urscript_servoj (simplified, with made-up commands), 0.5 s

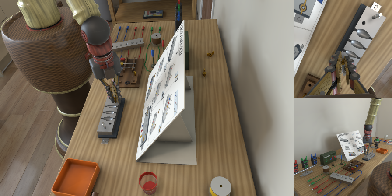R joints 38 25 31 90 0 34 15, 478 -352 65, 0 0 -100, -80 -60 0, 6. Torso joints 290. Camera 788 -915 672, -22 67 -71, 97 21 -10
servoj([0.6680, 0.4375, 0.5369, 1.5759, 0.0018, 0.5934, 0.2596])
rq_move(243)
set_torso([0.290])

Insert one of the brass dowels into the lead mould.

servoj([0.6676, 0.4342, 0.5368, 1.5778, 0.0020, 0.5953, 0.2599])
rq_move(224)
